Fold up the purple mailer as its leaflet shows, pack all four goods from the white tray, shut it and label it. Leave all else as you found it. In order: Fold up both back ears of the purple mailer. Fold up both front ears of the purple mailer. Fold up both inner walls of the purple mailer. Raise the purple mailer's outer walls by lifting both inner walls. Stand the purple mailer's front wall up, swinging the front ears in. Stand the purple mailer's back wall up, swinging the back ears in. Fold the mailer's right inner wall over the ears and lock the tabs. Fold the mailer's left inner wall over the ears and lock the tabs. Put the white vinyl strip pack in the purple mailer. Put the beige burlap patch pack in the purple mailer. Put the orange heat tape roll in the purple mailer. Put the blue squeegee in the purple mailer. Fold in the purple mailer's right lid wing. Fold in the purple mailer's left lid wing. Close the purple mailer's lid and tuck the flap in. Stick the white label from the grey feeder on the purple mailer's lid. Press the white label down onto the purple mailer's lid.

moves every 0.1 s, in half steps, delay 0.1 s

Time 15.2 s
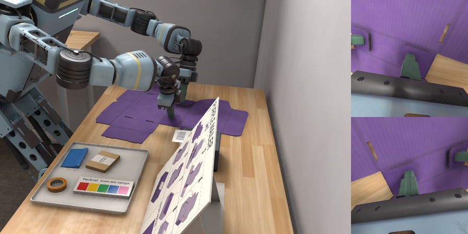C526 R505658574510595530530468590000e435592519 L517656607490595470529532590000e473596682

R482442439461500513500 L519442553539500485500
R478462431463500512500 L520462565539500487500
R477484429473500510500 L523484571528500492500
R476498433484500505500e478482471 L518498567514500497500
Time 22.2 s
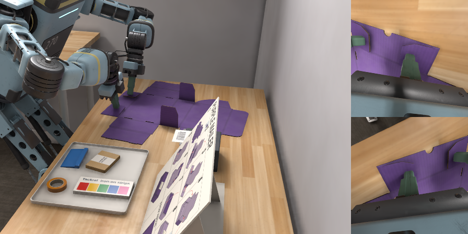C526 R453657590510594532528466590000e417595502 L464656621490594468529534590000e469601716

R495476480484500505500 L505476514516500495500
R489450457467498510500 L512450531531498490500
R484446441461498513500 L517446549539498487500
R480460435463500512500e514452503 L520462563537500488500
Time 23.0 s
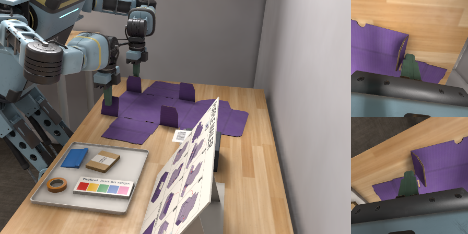C526 R447648569500600501529499596000e413583498 L471646641499600500530501596000e471588720

R530504412 L574506555
R536506405e450486475 L582508557
R538506403 L586508559500500498500
R538506405 L584508559
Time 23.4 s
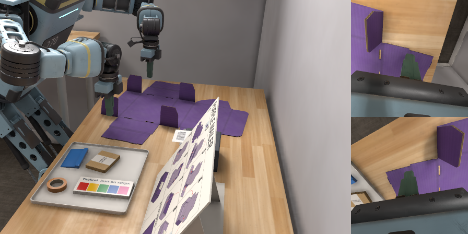C526 R454649549500600501529499596000e402581492 L487648653499600500529500596000e467587728

R534510410 L580512555
R531516420 L571516548
R522528438 L554528537
R516540461498500500500 L536540524
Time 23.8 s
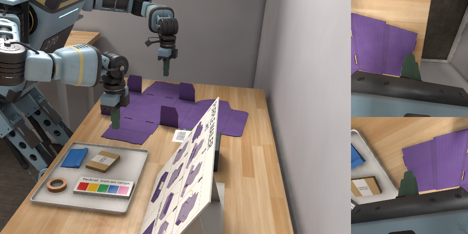C526 R461652531500600501530499596000e397582490 L503650664500600499529501596000e466588731

R509546483 L517546509e502512494
R504544500 L504544500
R502526502500500500500 L500526498
R500508500
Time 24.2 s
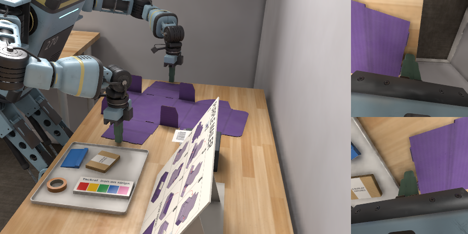C526 R462661528500600500529500596000e399585491 L506659666500600500530500596000e466590730

hold
R500504500
hold
R502504504 L498508494
R505504508 L497506488
R507502514e510494503 L497504484
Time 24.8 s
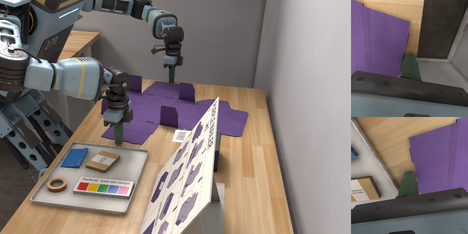C526 R462661528500600500529500596000e399585491 L506659666500600500529500596000e466590730

R509502515 L497504480
hold
L497502490
hold
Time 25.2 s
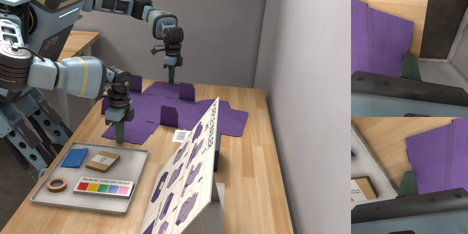C526 R463661529499600499529501596000e401584492 L506659664500600501529499596000e467590729

hold
R505484510
R507466514
R507456520
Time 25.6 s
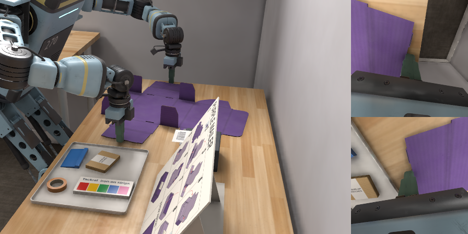C526 R463658530499600499530501595000e401583492 L506659664500600501529499596000e467590729

R508456526
R510456533
R513458541
R515462551
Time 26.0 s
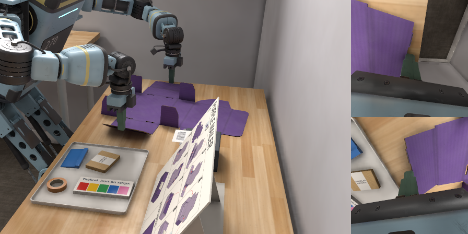C526 R465648534499600499530502595000e403581492 L506659664500600501529499596000e467590729

R518470559
R518490559e537494518
R518512557504500498500
R518528557512500497500
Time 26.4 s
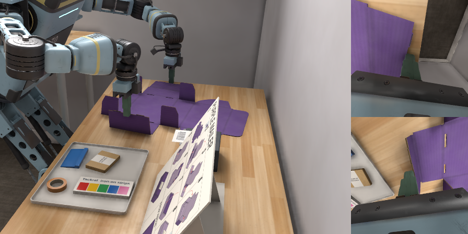C526 R469644546500600500530500595000e411580496 L506659664500600501529499596000e467590729

R518532557520500495500
R517538553527500490500
R515544547531500490500
R512550535533500490500
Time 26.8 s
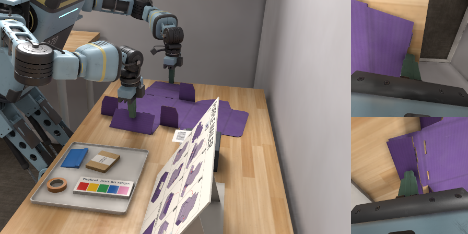C526 R472652558505598518529481594000e412586498 L506659664500600500529500596000e467590729

R508552524531498490500 L497502492
R505534512520500493500 L497502490
R502514504508500497500 L495502488
hold
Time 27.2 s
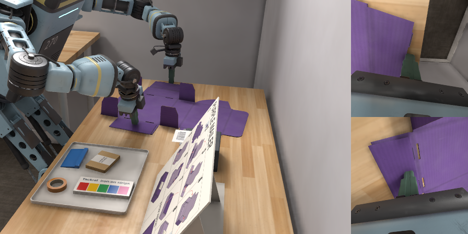C526 R473659560510594532528466590000e409591497 L506659664501600501529499596000e467590728

hold
L495484484
L495464480
L494452474
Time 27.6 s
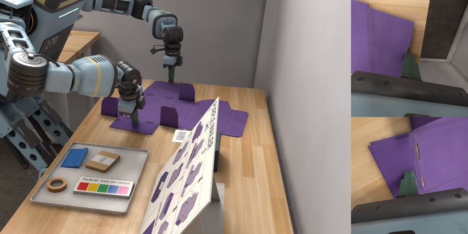C526 R473658560510594532528466590000e409591497 L506655663500600501529499596000e467589728

L492454470
L490454463
L487454455
L482460445
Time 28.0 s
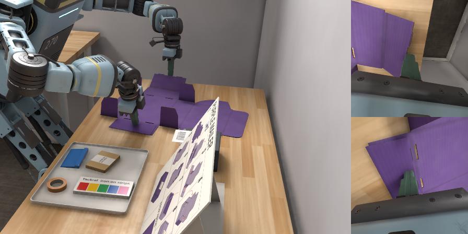C526 R473659560510594532528466590000e409591497 L504645657500600501529499596000e469585725

L480472439
L480498435
L480522437494502502500
L480536439484500505500
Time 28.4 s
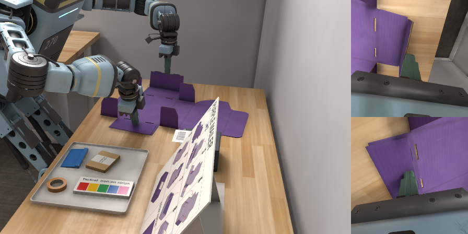C526 R473659560510594532528466590000e409591497 L500644645500600499530501595000e472585717

R498504502 L482536439472500508500
R498492500492500503500e508488501 L485544447467500510500
R498478496486500505500e516478505 L487546459467500510500
R498480496488500503500 L493530478478500507500
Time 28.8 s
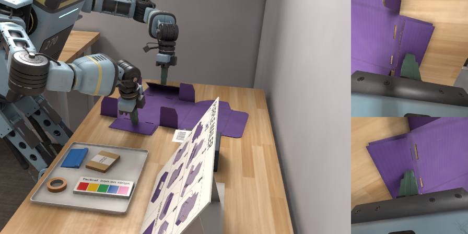C526 R473656560509596528528471591000e410589497 L497652634493597478529523593000e471594717

hold
R498500500
L500500498
hold
